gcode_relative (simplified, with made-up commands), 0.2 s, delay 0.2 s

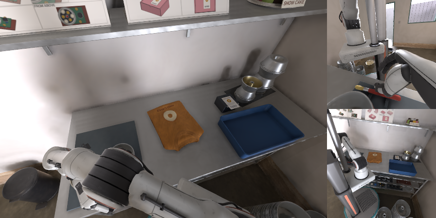R 15 418 942, 37 -54 -75, -68 -71 18, 47, tips 21 33 176, 34 101 178, 9 100 178, -14 57 94, -30 55 85. Base. Head 26 50. Camera 8 194 1645, 58 28 -77, 44 -90 0

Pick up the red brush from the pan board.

G91 G1 X9.8 Y11.1 Z-11.6 A0.0 B0.0 C0.7 S33.0
M100 (thumb) 0.0 4.5 0.0
M100 (index) 0.0 -4.5 0.0
M100 (middle) 0.0 -2.6 0.0
